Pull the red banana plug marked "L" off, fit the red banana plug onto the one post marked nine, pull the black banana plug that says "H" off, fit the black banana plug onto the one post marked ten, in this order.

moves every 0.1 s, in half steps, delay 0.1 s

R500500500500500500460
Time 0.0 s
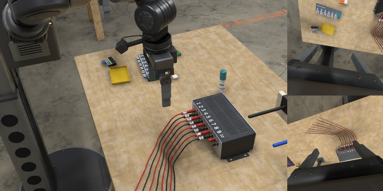C539 R504646427500600500475500597110e451561397 L459637537500600500526500403110e449546597

R503504503500488497460e499492504
R509510508501470496460e499484510
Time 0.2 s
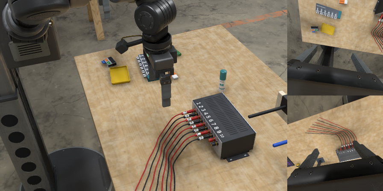C539 R504646427500600500474500597108e451561397 L459637537500600500526500403110e449546597

R514518514501444490460e501492507
R521528521500422486460e506510497
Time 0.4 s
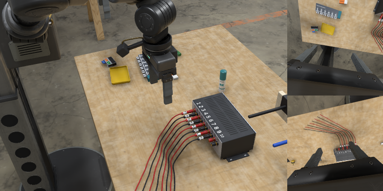C539 R505647428502600501461500592079e451559398 L459637537500600500526500403110e449546597

R528540525497406483460
R536550529496402482460
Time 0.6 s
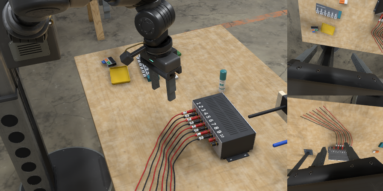C539 R507650430507600502435503576050e452560398 L459637537500600500526500403110e449546597

R537558531493404482467
R536560532491404480500
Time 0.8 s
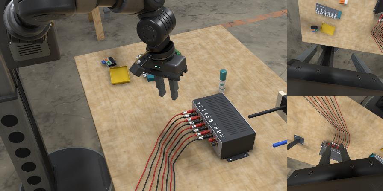C539 R511656433513599504413509549021e454562398 L459637537500600500526500403110e449546597

R533562532489404480500
R531562528487404479500
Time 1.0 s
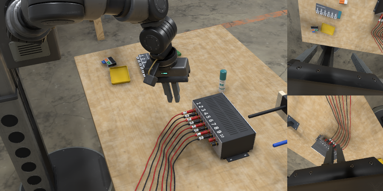C539 R515662437518598505403517517010e458565398 L459637537500600500526500403110e449546597

R530564527483406478500
R528566525481406476500
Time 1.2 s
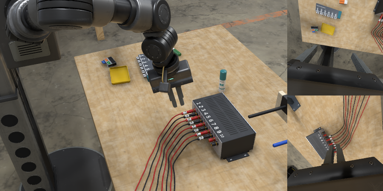C539 R518669440523597507404524482010e462568399 L459637537500600500526500403110e449546597

R526568522479408476500
R524570518477408475500
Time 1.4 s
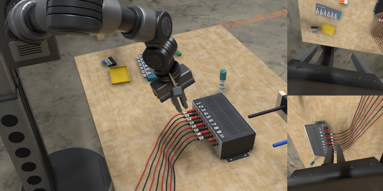C539 R521676442528596509418528451010e466572400 L459637537500600500526500403110e449546597

R521570515473408473500
R518570513470410473500
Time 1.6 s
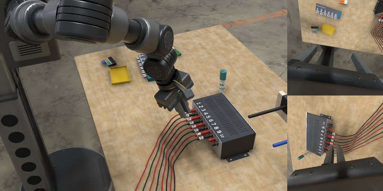C539 R523683444533594511441529425010e469576400 L459637537500600500526500403110e449546597

R514568511470412473500
R513566510467412473500
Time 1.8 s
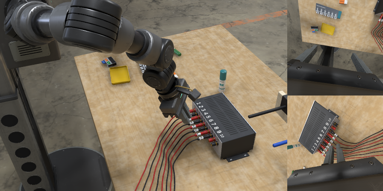C539 R525689445537592511463526411010e473581400 L459637537500600500526500403110e449546597

R510556507469424475500
R507546504474440478500
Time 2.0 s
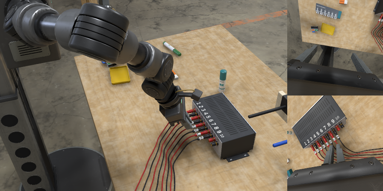C539 R526697446543590514502514401010e475587400 L459637537500600500526500403110e449546597

R504534501481458485500
R501524499489474492500
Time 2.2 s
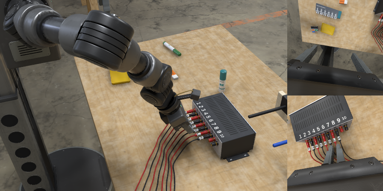C539 R527701447545588514518507402010e477591400 L459637537500600500526500403110e449546597

R500514500494486494500
hold
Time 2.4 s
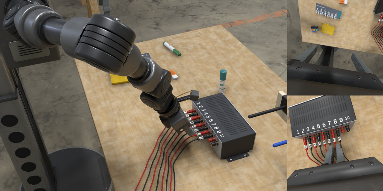C539 R527704447547587515530501404010e477593400 L459637537500600500526500403110e449546597

hold
hold
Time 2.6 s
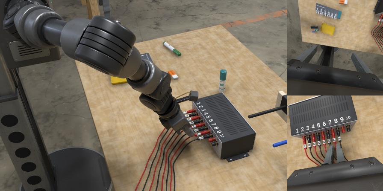C539 R527704447548587515531500405010e477594400 L459637537500600500526500403110e449546597

hold
R504514501
R507526501
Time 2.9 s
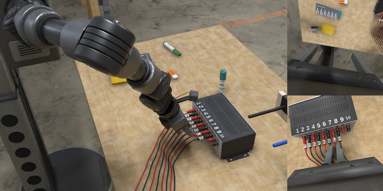C539 R527704447548587515531500405010e477594400 L459637537500600500526500403110e449546597

R507532501
R506526503
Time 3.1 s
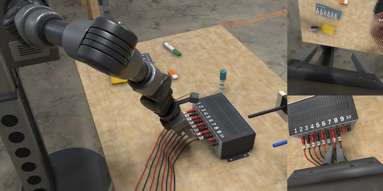C539 R528707447548587515530500405010e479595401 L459637537500600500526500403110e449546597

R506518503
R507508504
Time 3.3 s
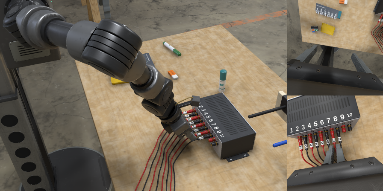C539 R528709447548587515530500405010e480597402 L459637537500600500526500403110e449546597

R510502504
R516500504
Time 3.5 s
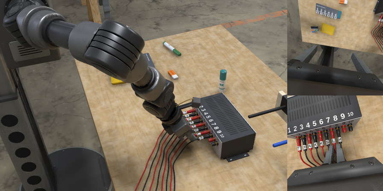C539 R529711447548587515531500405009e481598403 L459637537500600500526500403110e449546597

R520498506
R520498508
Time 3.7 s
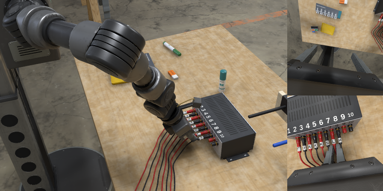C539 R530711447547587515530500405009e482598404 L459637537500600500525500403110e449546597

R526498508e516494518
R530498510e520490525
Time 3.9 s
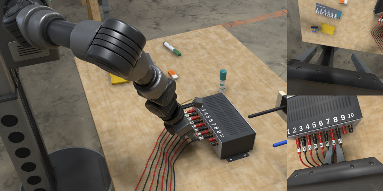C539 R530711447547587515531500405009e483598404 L459637537500600500525500403110e449546596

R535498512e523490528
R540498514e521492527 L507502504
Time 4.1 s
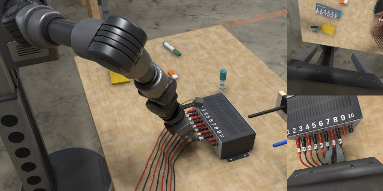C539 R530711447546587515530500405010e484597406 L458637536500600500525500403110e449546596

R540496514e517494522 L507502504
hold
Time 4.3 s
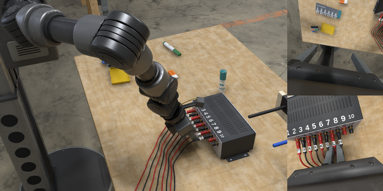C539 R531711448545588515530500405010e486596409 L458637536500600500525500403110e450546596

hold
hold
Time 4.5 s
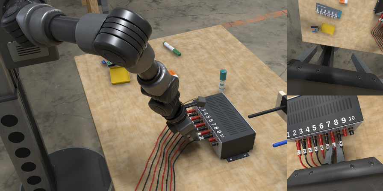C539 R532711448546588515530500405009e487595410 L458637537500600500525500403110e449546597

hold
R523498508 L506502500
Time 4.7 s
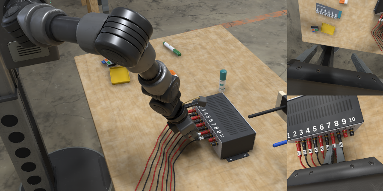C539 R533711448546588515530500405010e487595410 L458637537500600500525500403110e449546597

hold
R511498506
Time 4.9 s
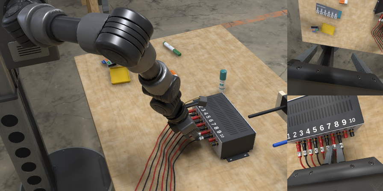C539 R533711448546588515530500405010e487595410 L459637537500600500526500403110e449546597

R500498503501500496495
R496498501500500497495
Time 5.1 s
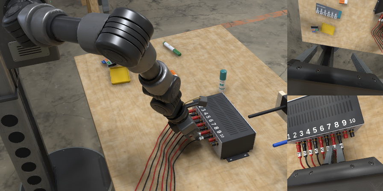C539 R534711449546587515530500405010e487595410 L459637537500600500526500403110e449546597

R496498501501500499495
R496498501
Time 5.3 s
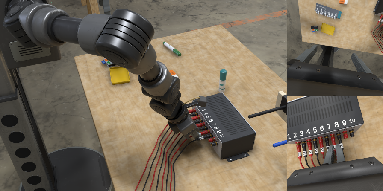C539 R534711449547587515530500405009e487595409 L460637537500600500526500403110e449546597

hold
R490498499
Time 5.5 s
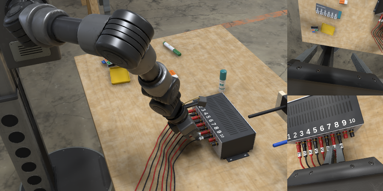C539 R534711449548587515530500405008e486596409 L459637537500600500526500403110e449546597

R484498496
R476498493
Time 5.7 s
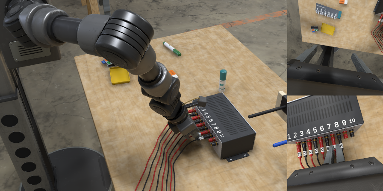C539 R534711449548587515530500405008e486596409 L459637537500600500526500403110e449546597

R467498490
R460498489
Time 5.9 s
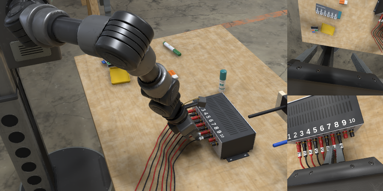C539 R533711449548586516530501405008e486596408 L460637537500600500526500403110e449546597

R456498488
R459488488
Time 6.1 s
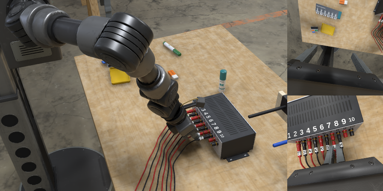C539 R532711448549586516530500405008e485596407 L460637537499600500526500403110e449546597

R480476494
R497470497 L501500501
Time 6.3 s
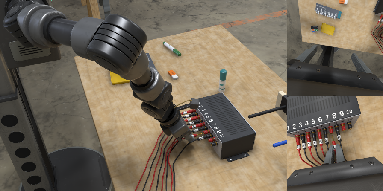C539 R527710446548586516530501405008e482596404 L459637537500600500525500403110e449546597

R504472493
R510478479
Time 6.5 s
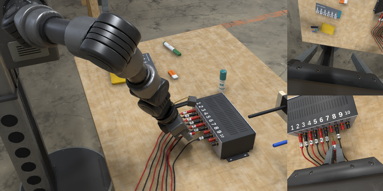C539 R526707446548586516530501405008e480593403 L459637536500600500525500403110e449546596

R514490455
R514508452
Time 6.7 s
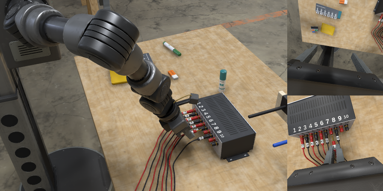C539 R527705444547587516530501405008e478591401 L460637537500600500525500403110e449546597

R508524469
R507530487
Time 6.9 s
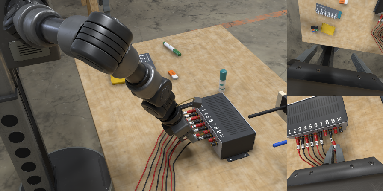C539 R529705439548587516530501405008e476592399 L459637537500600500526500403110e449546597

R504528499
R503518503
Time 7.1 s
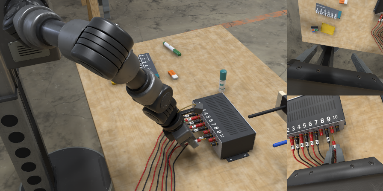C539 R530709437547587516530501405008e476595399 L459637537500600500526500403110e449546597

R501510501
R503504500
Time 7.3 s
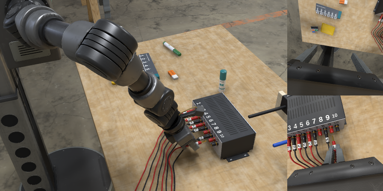C539 R530711438547587515530500405008e478596400 L459637537500600500526500403110e449546597

hold
hold
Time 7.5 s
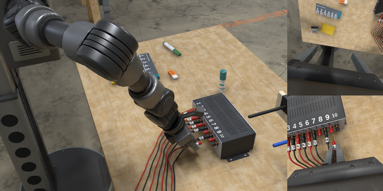C539 R530711438548587516530500405008e478597400 L459637537500600500526500403110e449546597

hold
R499498501
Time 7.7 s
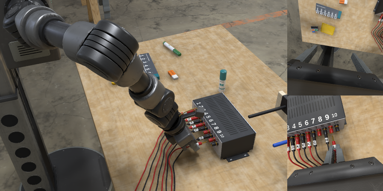C539 R530711437548587516530501405008e478597400 L459637537500600500526500403110e449546597

R501498501
R506498503
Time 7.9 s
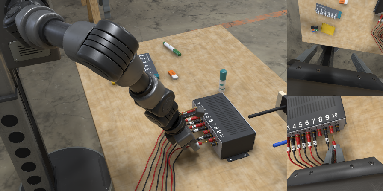C539 R531711438548587516530500405008e478597400 L459637537500600500526500403110e449546597

R513498504
R514498506
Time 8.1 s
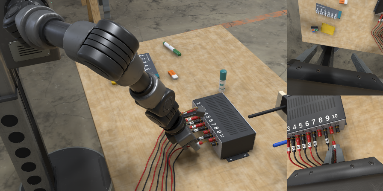C539 R531711438548587516530501405008e479596400 L459637537500600500526500403110e449546597

R514500506
R516500507
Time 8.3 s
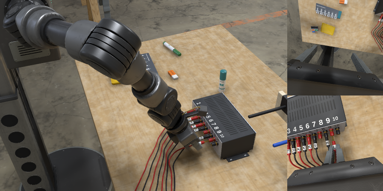C539 R533711438547587516530501405008e480596401 L459637537500600500526500403110e449546597

R518498507
R524498510
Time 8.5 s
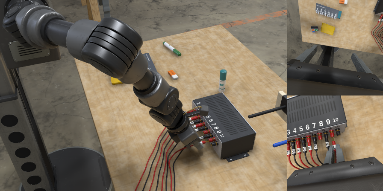C539 R534711439547587515530500405008e480596402 L459637537500600500525500403110e449546597

R530498510
R530500510
